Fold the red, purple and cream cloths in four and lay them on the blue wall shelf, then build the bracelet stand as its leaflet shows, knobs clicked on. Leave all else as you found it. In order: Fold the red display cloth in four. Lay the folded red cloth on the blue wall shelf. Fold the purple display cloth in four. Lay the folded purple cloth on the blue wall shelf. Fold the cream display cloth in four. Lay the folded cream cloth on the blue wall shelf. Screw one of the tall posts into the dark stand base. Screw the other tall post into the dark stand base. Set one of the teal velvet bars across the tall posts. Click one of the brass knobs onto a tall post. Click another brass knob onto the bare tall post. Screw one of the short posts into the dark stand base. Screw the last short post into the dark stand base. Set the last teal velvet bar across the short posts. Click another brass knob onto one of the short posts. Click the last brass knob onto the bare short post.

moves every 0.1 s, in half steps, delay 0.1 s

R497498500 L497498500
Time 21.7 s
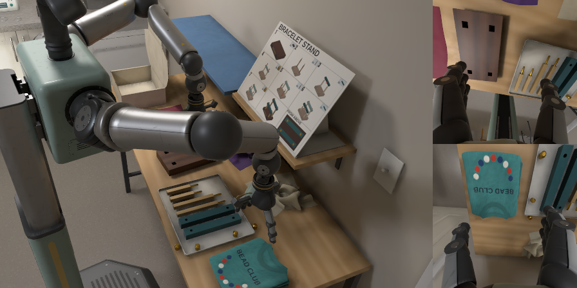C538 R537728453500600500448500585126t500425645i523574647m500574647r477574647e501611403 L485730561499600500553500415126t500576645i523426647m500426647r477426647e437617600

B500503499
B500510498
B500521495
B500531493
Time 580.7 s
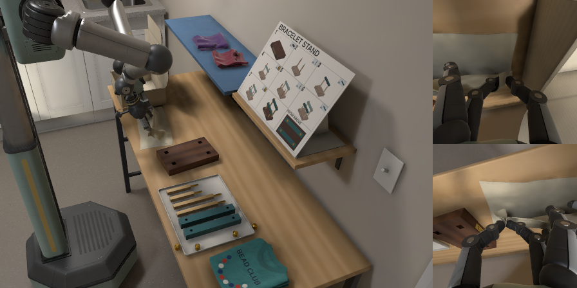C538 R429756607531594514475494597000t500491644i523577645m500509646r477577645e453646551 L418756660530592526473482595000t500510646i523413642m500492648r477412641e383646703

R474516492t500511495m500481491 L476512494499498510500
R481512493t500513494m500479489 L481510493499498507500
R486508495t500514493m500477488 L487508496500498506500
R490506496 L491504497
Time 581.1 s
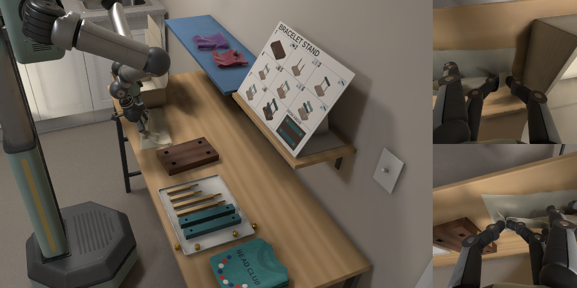C538 R424759605531594514475494597000t500492644i523578645m500509646r477577645e452649552 L413758659524594526474481595000t500510646i523413642m500492648r477412641e383649702

L496502499
hold
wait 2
R499500499 L499500501500498500500
R497500497 L497500500499498501500
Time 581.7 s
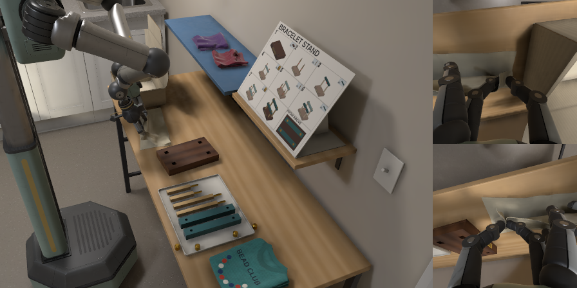C538 R424760605531594514475494597000t500492644i523578645m500509646r477577645e451650553 L413759659523594526474480595000t500510646i523413642m500492648r477412641e383650701

R496504493 L494502497497496503500
R494508492497502500500 L493504496499496504500
R491512492494502500500 L490508496497496506500
R488514492496500502500m500477488 L490510496496494507500
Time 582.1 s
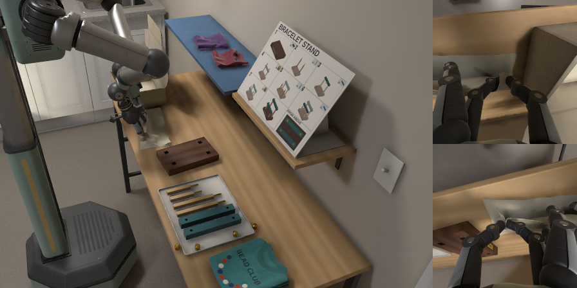C538 R423761604531594513476495597000t500492644i523578645m500509646r477577645e451651553 L412760658520595525473481594000t500510646i523413642m500492648r477412641e383650701

R490516493496500502500 L489512498496494507500
R490518493494500503500 L489514498496494507500
R490518493496500504500 L489514498493494507500
R490518496497500506500 L490512496493494507500
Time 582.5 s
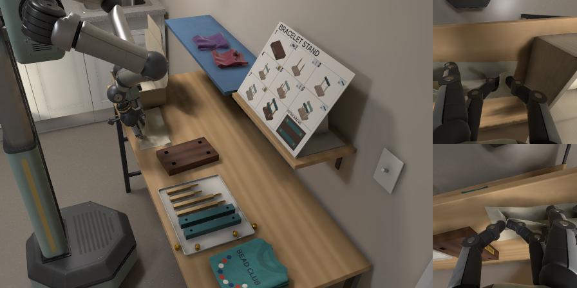C538 R421765603529595509476498597000t500492644i523578645m500509646r477577645e449654554 L410763657514596523471482594000t500510646i523413642m500492648r477412641e383652700

R491516497497500506500e497502506 L493512499496496507500
R494512497e499500507 L496510499497496506500
R497508497497500503500 L496506499497496503500
R497504497 L497504500
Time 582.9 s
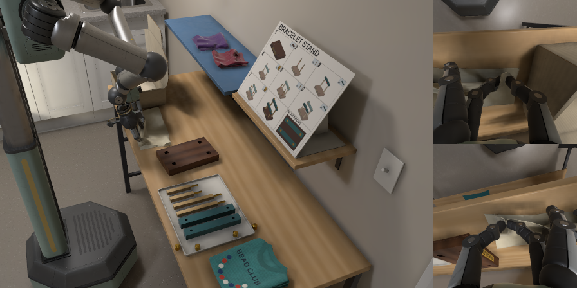C538 R419768603526596508476498597000t500493644i523578645m500509646r477577645e448655555 L408766657508598519470484594000t500510646i523413642m500492648r477412641e382653700

R499502499 L499500501499498501500
Rm500476487
L499498501
hold
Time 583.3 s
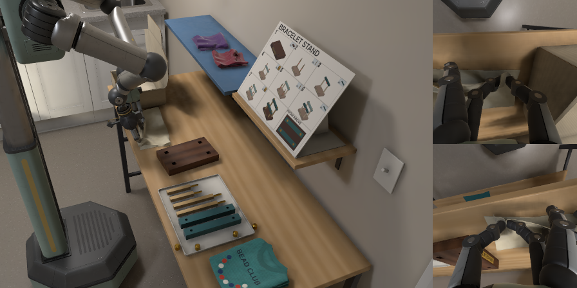C538 R419769603525596507476499597000t500493644i523578645m500509646r477577645e448655555 L408766657507598518469485594000t500510646i523413642m500492648r477412641e382653701

Ri500500499r500501500 Lt500481491i500497498r500498499
R500498494t500506496i500506496m500484492r500507497 L499498499t500488493i500496497m500519489r500496497
Rt500494500i500514492m500499498r500516491 Lt500501497i500493495m500502495r500490492
R501500493t500486501i500519489m500510500r500519489 L498498496t500510499i500488491m500491498r500492494
R501500493t500485501i500515490m500513500r500516489 Lt500512500i500488491m500489499r500490492
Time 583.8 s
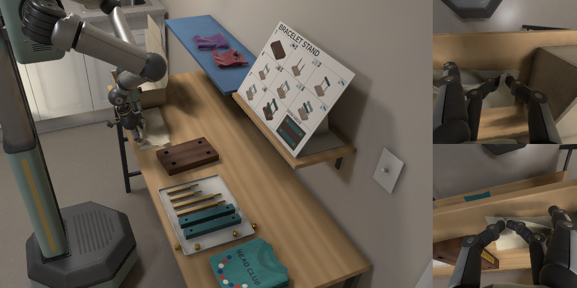C538 R419769603525596507476499597000t500491644i523584642m500509646r477584642e448655555 L408766656507598518469485594001t500509645i523412641m500491647r477409639e382653701

R500498494t500488501i500512491m500512501r500511491 L498500493t500512501m500489501r500490491
R501498496t500494501m500506501 Lt500506501m500495501r500494495
R501500496t500498500m500501500r500504496 L498498496t500502500i500496497
R500500494 L498498496i500496496
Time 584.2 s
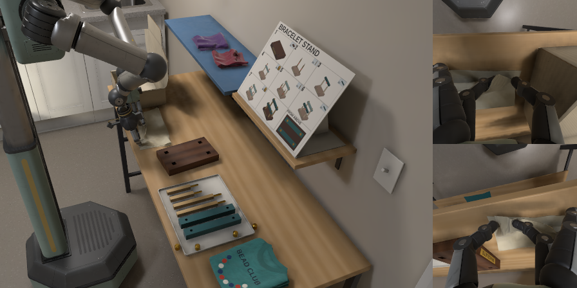C538 R419769602525596507476499597026t500477645i523602630m500522647r477598633e448655554 L408766656507598518469485594023t500521645i523402633m500481647r477398629e382653700

Li500496496
R499498499r500507494
hold
Rr500504496
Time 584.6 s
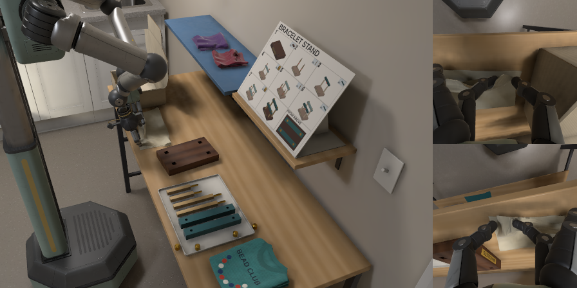C538 R419769601525596507476499597026t500477645i523603629m500521646r477599633e448655554 L408766655507598518469485594023t500521645i523398630m500481647r477397629e382654700

Rr500501499
hold
Rr500503497
Rr500503498
hold
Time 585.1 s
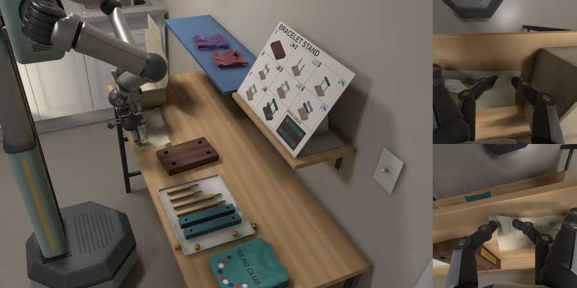C538 R419769601525596507476499597026t500477645i523603629m500521646r477601631e448655554 L408766655507598518469485594023t500521645i523397629m500481647r477397629e382654700

R496496499r500501499 L494496497
R494492497 L487496493
R493486496 L477492489499500499500e499496504
R493480493 L471488487
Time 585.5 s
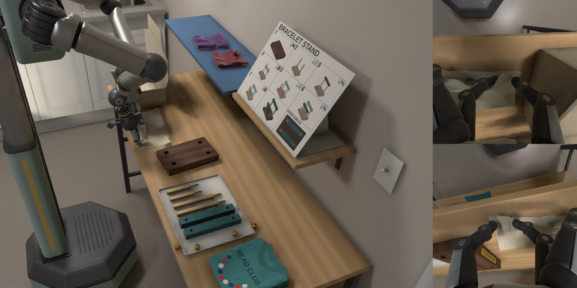C538 R419769601525597507476499597026t500477645i523603629m500521646r477603629e448655554 L407766655507598518469485594023t500521645i523397629m500481647r477397629e382654700

R494470492i500499501 L478480485497500497500i500500501
R497462492 L485474486496500499500
R501454490 L497462489496500499500
R504452487i500501499e515472492 L505456491i500499499
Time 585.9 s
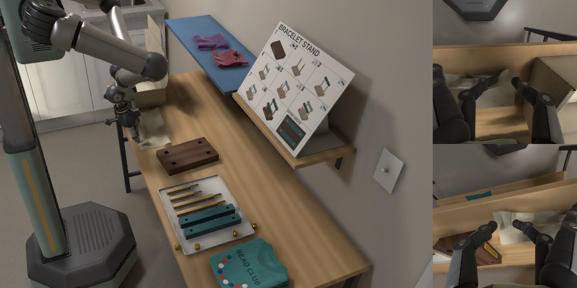C538 R418763600525596507476499597026t500477645i523602630m500521646r477603629e450653552 L402762652509598516468487594023t500521645i523398630m500481647r477397629e381652702

R508454486e517468491 L511454491497500497500
R511458483499498501500e518466484 L511456488496502499500
R514460483499496501500 L515460490496502499500
R519462482500494503500 L518464490496500496500
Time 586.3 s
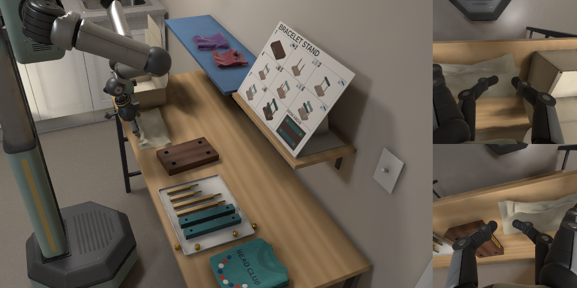C538 R420753597525597507475499597026t500477645i523602630m500521646r477603629e453646549 L404753650510599513469490595023t500521645i523398629m500481647r477397629e382648704

R523466481499494504500 L521466492497500494500
R529468481499494504500 L525468494497502494500
R535472481499494504500 L530470495496502496500
R539474479499494504500 L531472496496500496500
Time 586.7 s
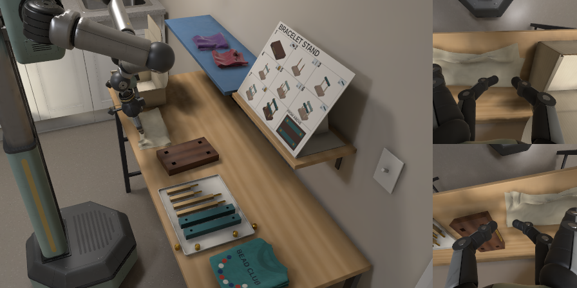C538 R425745593522597508471499596026t500477645i523602630m500521646r477603629e457639541 L409746648513599510469494595023t500521645i523397629m500481647r477397629e383644705

R535478481499494501500 L530478498497500497500
R528484485499496501500 L524484498497502497500
R518490490 L516490498e506488500
R513494495 L508494500499500499500
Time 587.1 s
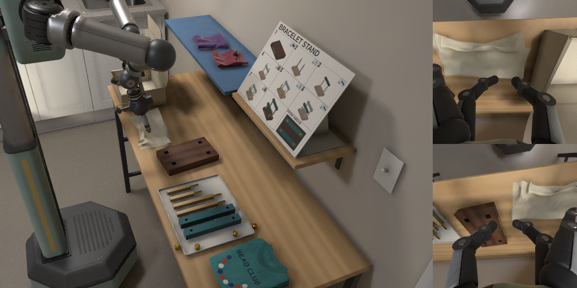C538 R433741589519598508467499594026t500477645i523602630m500521646r477603629e458633531 L416741648515599508470497595023t500521645i523397629m500481647r477397629e384641706

R504496498
L499498499
R497498500500498500500
hold
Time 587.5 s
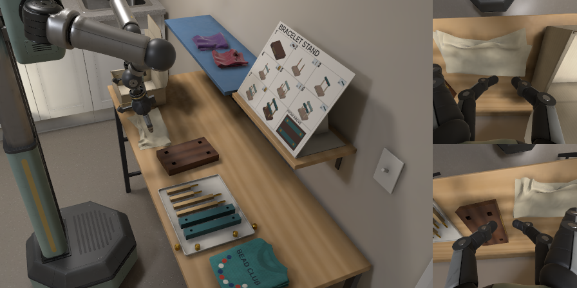C538 R435740589519598508467499594026t500477645i523602630m500521646r477603629e458631530 L418741648516598507470498595023t500521645i523397629m500481647r477397629e384640706

hold
R498498496 L497498500500502500500t500498500m500502500
R500496494 L496500502501506501500t500499500
R502494489 L493500502504512504500t500495499i500502501m500508498r500501501
